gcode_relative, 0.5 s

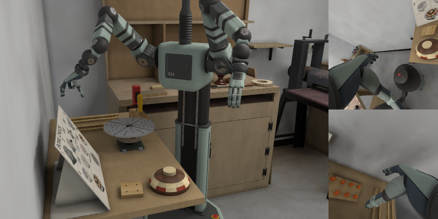R 472 -387 267, -4 0 -100, 29 -96 -1, 81, tips 13 -10 103, 20 89 104, 5 90 105, -8 34 56. L 416 351 319, -1 1 -100, -98 -18 0, 81, tips 13 31 88, 18 -110 90, 4 -111 90, -11 -111 88. Base. Camera 1505 608 654, -85 -42 -32, -45 89 1

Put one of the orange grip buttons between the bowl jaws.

T1 G91 G1 X-4.6 Y7.9 Z-94.8 A-0.2 B-1.1 C4.6 S71.9
T1 M100 (thumb) 0.2 7.8 0.7
T1 M100 (index) -0.2 -8.9 1.0
T1 M100 (middle) -0.1 -6.4 0.1
